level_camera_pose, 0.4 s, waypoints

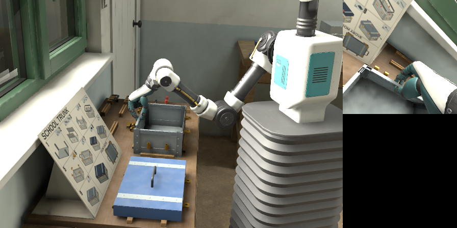R -105 629 1482, 7 100 -1, -99 7 14, 4, tips 14 35 125, 24 53 126, 6 54 125, -9 38 59, -21 39 54. Base. Camera 765, 2 38 92, 100 -4 0
R474657621507600499401507514004t500500500i500500500m500500500r500500500l500500500 B500500500

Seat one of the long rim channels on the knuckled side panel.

R474658620507600499401507514000t502515495i497492497m499493497l500501500
